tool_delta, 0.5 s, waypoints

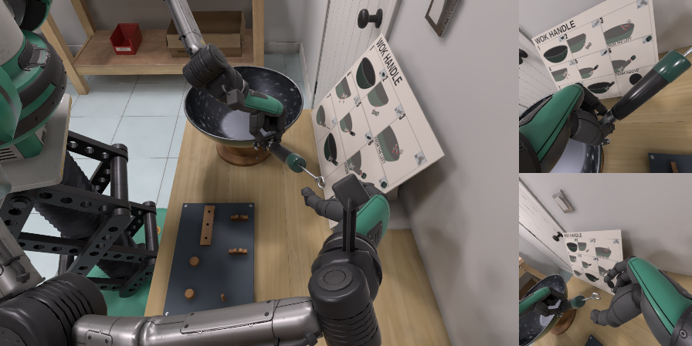R 104 379 270, -33 49 81, 94 12 32, 36, tips 15 10 125, 16 80 126, 7 44 74, -10 40 66, -22 39 60. L 19 493 476, 9 98 -19, -92 1 -39, 0, tips 16 -36 123, 17 -55 125, 7 -45 63, -11 -43 56, -22 -42 51. Base. Camera 646, -1 78 62, 100 1 0

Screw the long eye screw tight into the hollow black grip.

R499500517500500508478t500514499i500485500m500500500r500500499l500500500 L500500499499500500500t503465482i506530483m500500500r500500500l500500500 B500500500
